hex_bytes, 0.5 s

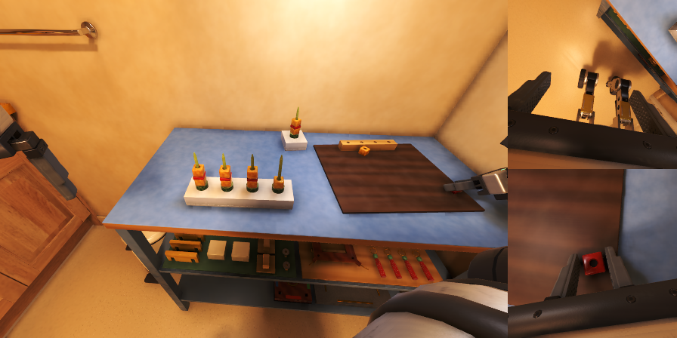R 581 407 400, -19 79 58, 95 0 31, 36. L -310 198 160, 0 100 0, 90 0 44, 110. Camera 1251, 0 65 76, 100 0 0

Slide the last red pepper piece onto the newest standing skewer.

800800800800800800BC3800800800800800800000
